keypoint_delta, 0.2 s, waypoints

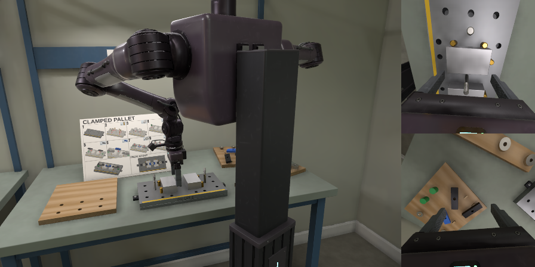R 204 345 1271, 0 100 -1, -51 0 -86, 99. L -109 456 996, 2 100 0, -25 0 97, 102. Base. Camera 525, -1 27 96, 100 2 0

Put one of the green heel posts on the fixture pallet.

R520520519469499473531501531 L481480490498500500498500500 B500500500
